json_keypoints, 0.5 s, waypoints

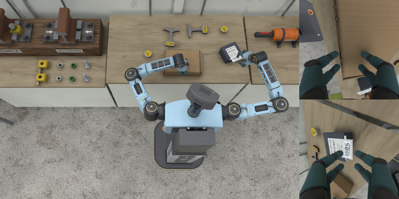R 491 -379 137, 41 18 -89, -82 -36 -45, 26, tips 19 -21 131, 19 21 131, -19 21 131, -19 -21 131. L 435 11 93, 17 -26 -95, 98 -1 18, 51, tips 18 35 130, 19 -33 130, -19 -30 130, -19 31 130. Base. Camera -330 225 1789, 30 1 -95, 1 -100 -1
{"right": {"points": [441.1, -400.7, 243.9, 509.3, -370.9, 147.0, 471.9, -387.1, 126.5], "thumb": [18.5, -21.3, 131.4], "index": [18.6, 20.5, 131.0], "middle": [-18.6, 21.1, 131.3], "ring": [-18.6, -21.0, 131.2]}, "left": {"points": [414.6, 42.6, 206.6, 470.3, 10.9, 99.0, 400.1, 11.7, 86.1], "thumb": [18.4, 35.0, 130.3], "index": [18.6, -32.6, 130.3], "middle": [-18.6, -30.4, 130.1], "ring": [-18.6, 31.2, 129.8]}, "base": [0.0, 0.0, 0.000]}

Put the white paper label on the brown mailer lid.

{"right": {"points": [441.5, -400.9, 244.0, 509.8, -371.0, 147.2, 472.2, -387.3, 126.5], "thumb": [18.5, -21.4, 131.4], "index": [18.6, 20.9, 131.1], "middle": [-18.6, 21.4, 131.4]}, "left": {"points": [484.1, 85.2, 247.2, 532.3, 42.0, 139.7, 459.7, 43.7, 131.4], "thumb": [18.4, 34.7, 131.3], "index": [18.6, -34.6, 131.3], "middle": [-18.6, -34.4, 131.2], "ring": [-18.6, 34.2, 130.8]}, "base": [0.1, -0.1, 0.000]}
